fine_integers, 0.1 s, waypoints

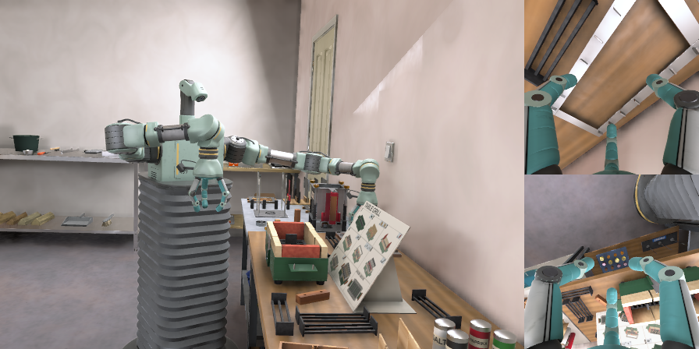R 546 -137 241, 1 0 -100, -26 96 0, 58, tips 0 -37 147, 32 18 147, -32 19 147. L 442 648 87, -1 0 -100, -71 71 1, 110, tips 0 63 147, 55 -32 147, -55 -31 147. Base. Camera 1809 -721 517, -84 52 -12, 52 85 4
54573,-13705,24088,-4175,31086,-12,5787,0,-3738,14666,3176,1839,14661,-3161,1871,14659,44150,64834,8652,11962,-28994,-68,11013,0,6309,14675,5459,-3152,14684,-5463,-3149,14660,0,0,0

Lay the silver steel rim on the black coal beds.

54511,-13713,24094,-4023,31101,40,5725,0,-3670,14591,3158,1821,14655,-3166,1884,14652,43838,64322,8652,3137,-31213,6,11033,0,6404,14710,5469,-3120,14705,-5428,-3155,14703,-18,-7,6
